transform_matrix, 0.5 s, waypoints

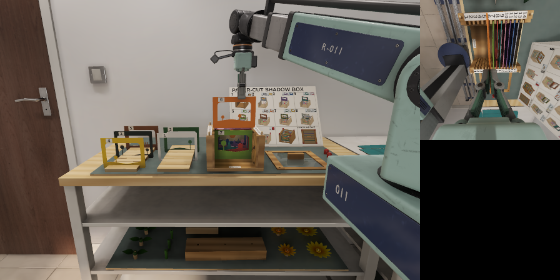R 253 -526 1058, 0 0 -100, -2 -100 0, 1. Base. Camera 371 268 1108, -1 -97 -25, -100 1 -1
matrix: 1.000 -0.024 -0.001 0.253 -0.024 -1.000 0.002 -0.526 -0.001 -0.002 -1.000 1.058; gripper: 0.001
base: 0.000 0.000 0.000

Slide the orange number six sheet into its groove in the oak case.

matrix: 0.999 -0.040 -0.001 0.254 -0.040 -0.999 0.002 -0.526 -0.001 -0.002 -1.000 1.008; gripper: 0.000
